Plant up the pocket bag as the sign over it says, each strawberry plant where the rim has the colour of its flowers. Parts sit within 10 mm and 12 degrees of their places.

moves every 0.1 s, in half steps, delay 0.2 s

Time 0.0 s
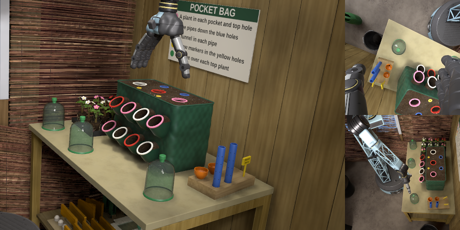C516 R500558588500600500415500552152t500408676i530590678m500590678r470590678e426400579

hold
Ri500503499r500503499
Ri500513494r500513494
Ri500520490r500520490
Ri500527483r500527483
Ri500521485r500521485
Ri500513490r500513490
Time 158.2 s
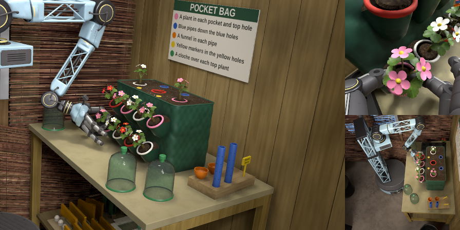C516 R445650708595530504491541409023t500476658i530605671m500522660r470606671e421526737

Ri500508493r500509492
Ri500505495r500507494
R490502503
R476506508i500502499
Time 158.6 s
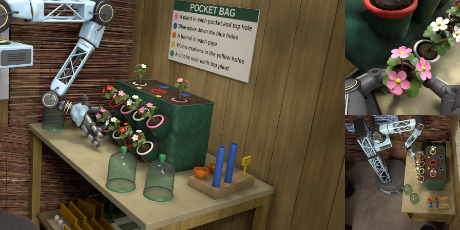C516 R445650708595530504491541409027t500474658i530622659m500524660r470621660e421526737

R461506520
R451500530e465506534
R447490536e433490557
R444476540497500501500e430472554
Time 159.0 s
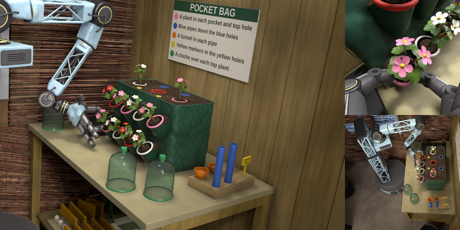C516 R439651710595530505491541409027t500474658i530625657m500524660r470625657e420528739

R445462553494496506500e446442534
R448452569490492511500e455408520
R454454588486488516500e457392508
R461462605483486519500e461386497
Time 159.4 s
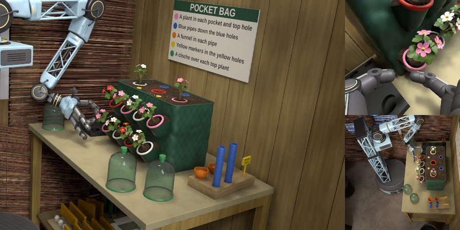C516 R428645720594533505492538408027t500474658i530624657m500524660r470625657e408522748

R482472612480486521500e474392483
R502480615480484521500e483398475
R519488615481480523500
R531492611483478524500
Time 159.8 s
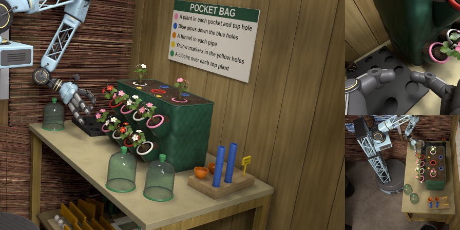C516 R422639738589544508496527404027t500474658i530624657m500524660r470625657e400501748

R540494609483478524500
R544494609483478524500
R544494609483476524500
R547496608485476524500
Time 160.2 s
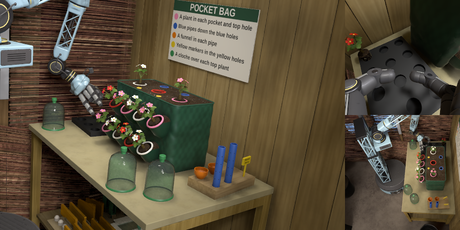C516 R427637761580559513506514401027t500474658i530624657m500524660r470625657e399485742

R547496608486474523500
R548496606486474521500
R544496598487476519500
R540498586490478518500
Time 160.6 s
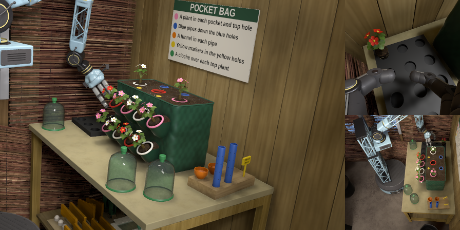C516 R438637787565573518523504403027t500474658i530624658m500524660r470625657e401477736

R532500566493482513500
R520500545495488509500
R510500525
R505498510499498502500
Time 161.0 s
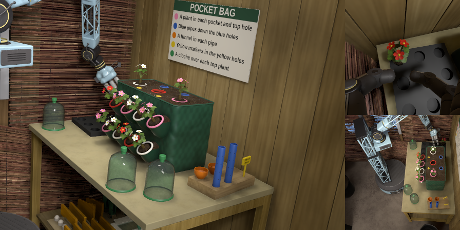C516 R444637802555581521535500406027t500474658i530624658m500524660r470625657e401477736

hold
hold
hold
R500518500
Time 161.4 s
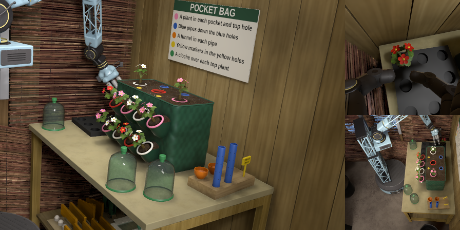C516 R446636805553582521537500407027t500474658i530624658m500524660r470625657e401478736

R501538498
R503566499
R508580503
R524576511
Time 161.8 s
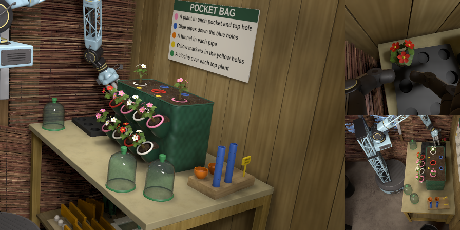C516 R446641805553582521537500407027t500474658i530624658m500524660r470625657e402481737

R539556516t500502500m500498500
R548532519m500498499
R547514518t500503499i500497503m500495498r500494505
R539506516t500502500i500501499m500498500r500501500
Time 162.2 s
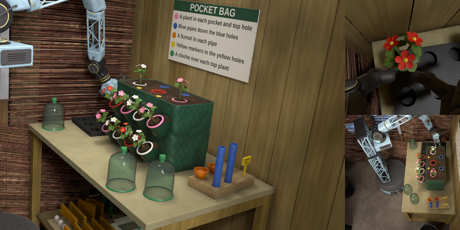C516 R452655807553582521537500407025t500475658i530624658m500523660r470625657e406494741

R528500512t500499500i500501499m500500501r500501499
R515500505t500501500i500500499m500498500r500500501
R506500502t500502500i500501499m500498500r500501499
Rt500501500i500501499
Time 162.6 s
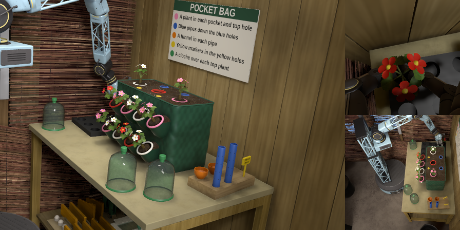C516 R459656810553582521537500407022t500476658i530624658m500521660r470624658e408498742

Rt500503499i500496504m500496499r500498502
Rt500502500i500501500m500498500r500503497
Rt500504501i500501499m500496501
Rt500504501m500496501r500504496
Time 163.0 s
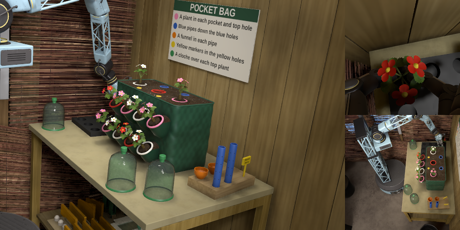C516 R459657810553582521537500407016t500478657i530623659m500518659r470620661e408498742

Rt500504500m500496500
Rt500505500m500495500
Rt500500499m500499499
Rt500501498i500501499m500496497r500503498
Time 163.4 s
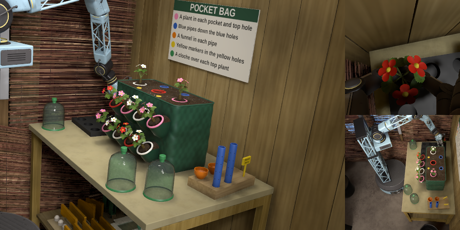C516 R459657810553582521537500407010t500481658i530622659m500514660r470620661e408498742

Rt500502497i500496503m500494496r500498502
Rt500503498i500492506m500495497r500493505
Ri500492506m500495498r500492506
Ri500495503r500492506
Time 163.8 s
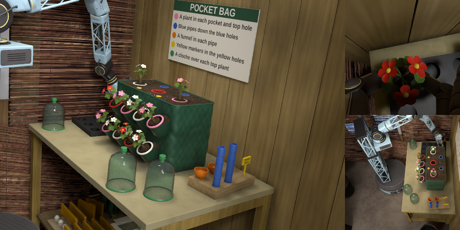C516 R459657810553582521537500407007t500482657i530617663m500513659r470620661e408498742

Rt500503499i500499501r500492505
R500496500i500501499r500492505
R500484500m500495498r500493505
R501468498i500502499r500492504
